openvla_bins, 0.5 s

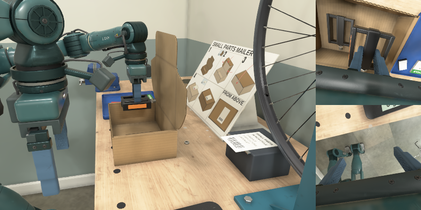R -158 88 372, 0 93 36, 24 34 -91, 110. L -67 -15 760, 0 93 36, -22 -35 91, 24. Base. Camera 373, 0 -93 -36

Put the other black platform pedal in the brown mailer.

128 128 128 128 128 128 255 129 149 134 128 128 128 0 128 128 128
